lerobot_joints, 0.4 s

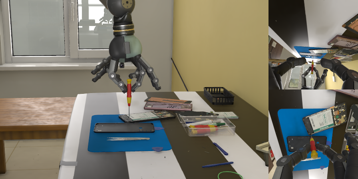R joints 102 -9 -125 112 -55 -6 -158, 357 39 809, 9 -3 -100, 99 8 9, 6, tips 0 -13 144, 23 78 145, 0 10 146, -23 78 145. L joints 73 81 -116 112 -31 24 -64, 348 270 788, 0 -71 -71, 100 0 0, 29, tips 0 24 129, 23 -102 129, 0 -23 131, -23 -103 129. Torso joints 727. Base. Camera 321 -1054 1051, 4 97 -22, 100 -4 0
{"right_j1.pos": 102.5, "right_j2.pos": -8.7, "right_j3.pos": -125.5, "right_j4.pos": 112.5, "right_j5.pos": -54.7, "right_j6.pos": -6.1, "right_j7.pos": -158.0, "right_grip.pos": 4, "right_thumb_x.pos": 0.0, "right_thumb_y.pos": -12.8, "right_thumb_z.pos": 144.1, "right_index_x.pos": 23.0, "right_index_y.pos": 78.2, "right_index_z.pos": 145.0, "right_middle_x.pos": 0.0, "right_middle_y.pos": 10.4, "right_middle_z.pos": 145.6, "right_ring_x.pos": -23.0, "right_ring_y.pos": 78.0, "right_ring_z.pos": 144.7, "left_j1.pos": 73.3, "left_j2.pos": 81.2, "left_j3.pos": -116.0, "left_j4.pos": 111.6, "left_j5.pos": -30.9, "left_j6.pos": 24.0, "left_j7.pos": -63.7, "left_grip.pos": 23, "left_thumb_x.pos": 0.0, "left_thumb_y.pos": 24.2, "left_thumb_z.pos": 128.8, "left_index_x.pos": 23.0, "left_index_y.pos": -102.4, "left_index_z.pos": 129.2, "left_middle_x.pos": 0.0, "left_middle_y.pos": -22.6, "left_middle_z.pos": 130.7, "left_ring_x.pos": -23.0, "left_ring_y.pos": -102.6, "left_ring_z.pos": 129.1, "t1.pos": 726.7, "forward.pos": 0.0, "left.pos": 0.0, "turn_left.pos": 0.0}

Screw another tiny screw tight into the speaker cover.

{"right_j1.pos": 102.5, "right_j2.pos": -8.6, "right_j3.pos": -125.5, "right_j4.pos": 112.2, "right_j5.pos": -54.6, "right_j6.pos": -5.9, "right_j7.pos": -158.3, "right_grip.pos": 0, "right_thumb_x.pos": 0.0, "right_thumb_y.pos": 6.0, "right_thumb_z.pos": 134.7, "right_index_x.pos": 23.0, "right_index_y.pos": 77.9, "right_index_z.pos": 145.1, "right_middle_x.pos": 0.0, "right_middle_y.pos": -17.9, "right_middle_z.pos": 129.3, "right_ring_x.pos": -23.0, "right_ring_y.pos": 78.3, "right_ring_z.pos": 144.6, "left_j1.pos": 73.3, "left_j2.pos": 81.2, "left_j3.pos": -116.0, "left_j4.pos": 111.6, "left_j5.pos": -30.9, "left_j6.pos": 24.0, "left_j7.pos": -63.7, "left_grip.pos": 23, "left_thumb_x.pos": 0.0, "left_thumb_y.pos": 24.1, "left_thumb_z.pos": 128.8, "left_index_x.pos": 23.0, "left_index_y.pos": -101.6, "left_index_z.pos": 130.0, "left_middle_x.pos": 0.0, "left_middle_y.pos": -22.7, "left_middle_z.pos": 130.7, "left_ring_x.pos": -23.0, "left_ring_y.pos": -102.6, "left_ring_z.pos": 129.2, "t1.pos": 726.7, "forward.pos": 0.0, "left.pos": 0.0, "turn_left.pos": 0.0}
